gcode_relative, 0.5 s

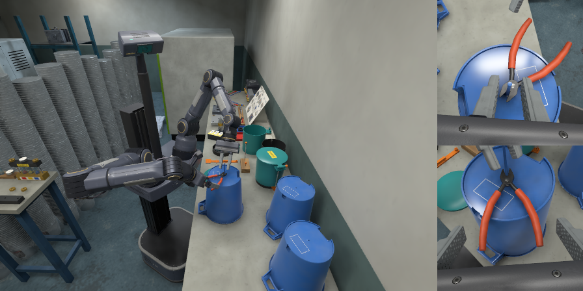R 433 -139 278, 17 70 -69, 97 -23 0, 110. L 457 -30 287, 18 -62 -77, -96 -28 0, 26. Base. Camera 843 -719 908, -44 72 -54, 85 52 0

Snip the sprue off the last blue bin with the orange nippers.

T1 G91 G1 X-0.7 Y-0.8 Z-26.5 A0.4 B0.0 C-0.4 S110.0
T2 G91 G1 X0.3 Y-1.5 Z-1.2 A0.0 B0.1 C0.0 S0.2
